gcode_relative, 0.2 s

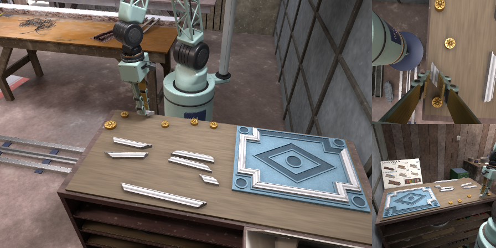R 278 -293 58, 4 7 -100, 86 -51 0, 24. Base. Camera 1277 -378 786, -74 21 -64, 26 96 1

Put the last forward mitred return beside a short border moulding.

G91 G1 X11.4 Y17.9 Z22.0 A0.0 B0.0 C0.0 S15.4
